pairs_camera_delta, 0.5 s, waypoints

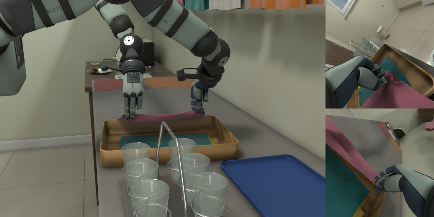R 101 7 878, 1 96 29, -14 -29 95, 0, tips 14 47 101, 19 54 105, 4 27 98, -8 36 47. L -88 20 835, 0 96 29, -13 -28 95, 0, tips 13 -27 104, 20 -37 104, 5 -34 103, -8 -36 47. Base. Camera 342, 0 -96 -29

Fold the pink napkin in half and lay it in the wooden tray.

R: position x=+6 y=+33 z=-34 thumb thumb_x=+2 thumb_y=+18 thumb_z=-11 index index_x=-2 index_y=-12 index_z=-4 middle middle_x=+0 middle_y=-2 middle_z=-1 ring ring_x=+0 ring_y=+0 ring_z=+0 | L: position x=+6 y=+34 z=-33 rotation rx=-0.1 ry=+0.0 rz=-0.1 thumb thumb_x=+3 thumb_y=-29 thumb_z=-13 index index_x=-6 index_y=+12 index_z=-7 middle middle_x=-2 middle_y=+10 middle_z=-7 ring ring_x=+0 ring_y=+1 ring_z=+1 | base forward=+0 left=+0 turn_left=+0.0
